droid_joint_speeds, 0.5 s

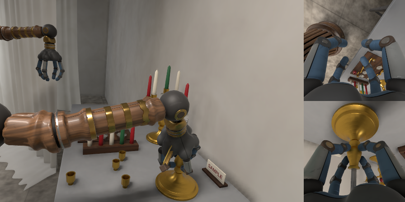R joints 96 29 -70 92 49 -76 -87, 617 -600 107, 51 16 -85, 32 88 36, 39, tips 0 -27 179, 27 0 179, 0 32 179, -31 0 179. L joints 84 66 -100 132 66 -98 -83, 471 360 259, 0 0 -100, 66 75 0, 59, tips 0 40 179, 39 0 179, 0 -39 179, -39 0 179. Torso joints 466. Camera 93 -936 468, 69 68 -24, 71 -69 11

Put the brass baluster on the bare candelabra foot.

[0.02, 0.04, 0.04, 0.16, 0.03, -0.15, 0.09, 0.69, 0.000, -0.029, 0.000, 0.030, 0.000, 0.000, 0.000, 0.023, 0.000, -0.021, 0.000, 0.000, 0.00, 0.00, 0.00, 0.00, 0.00, 0.00, 0.00, 0.70, 0.000, 0.000, 0.000, 0.000, 0.000, 0.000, 0.000, 0.000, 0.000, 0.000, 0.000, 0.000, 0.000]
